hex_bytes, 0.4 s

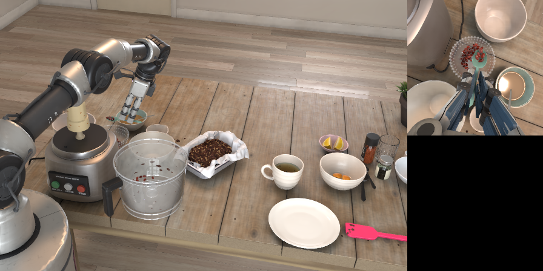R -229 845 1357, -38 93 1, 3 0 100, 9. Camera 1731, 2 56 83, 100 -3 0

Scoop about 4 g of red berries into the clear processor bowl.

6DE6295966FD860B0AFFF
